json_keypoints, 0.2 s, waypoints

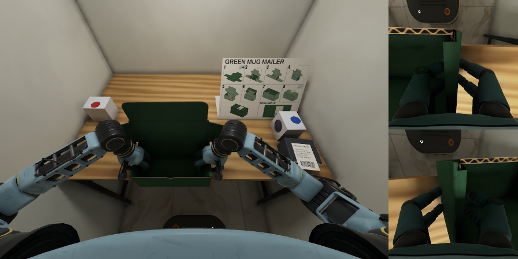R 338 -43 848, 0 28 -96, 2 96 28, 32, tips 18 -26 130, 19 22 129, -19 23 129, -19 -26 130. L 340 212 839, 1 -6 -100, 0 100 -6, 2, tips 19 11 130, 19 -7 130, -19 -7 130, -19 11 130. Base. Head 0 54. Camera 125 0 1386, 58 0 -81, 0 -100 0
{"right": {"points": [337.4, -77.1, 962.9, 337.3, -68.2, 840.4, 338.4, -17.9, 855.3], "thumb": [18.5, -26.4, 129.9], "index": [18.6, 22.2, 129.4], "middle": [-18.6, 23.1, 129.4], "ring": [-18.6, -25.8, 130.1]}, "left": {"points": [339.0, 219.2, 959.2, 339.6, 222.5, 838.7, 339.6, 200.6, 840.1], "thumb": [18.5, 11.3, 129.5], "index": [18.6, -6.9, 130.4], "middle": [-18.6, -7.1, 130.2], "ring": [-18.6, 11.1, 130.3]}, "base": [0.0, 0.0, 0.000], "head": [-0.001, 0.948]}

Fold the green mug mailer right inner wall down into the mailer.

{"right": {"points": [336.0, -72.3, 961.5, 336.9, -57.8, 841.3, 337.2, -26.8, 849.3], "thumb": [18.5, -14.8, 127.6], "index": [18.6, 13.2, 127.0], "middle": [-18.6, 15.6, 127.4], "ring": [-18.6, -7.9, 125.1]}, "left": {"points": [337.1, 216.2, 950.0, 337.4, 217.6, 829.6, 337.3, 197.6, 831.0], "thumb": [18.5, -18.0, 111.2], "index": [18.6, 35.4, 92.0], "middle": [-18.6, 33.4, 93.3], "ring": [-18.6, -32.0, 94.1]}, "base": [0.0, 0.1, 0.000], "head": [0.002, 0.947]}
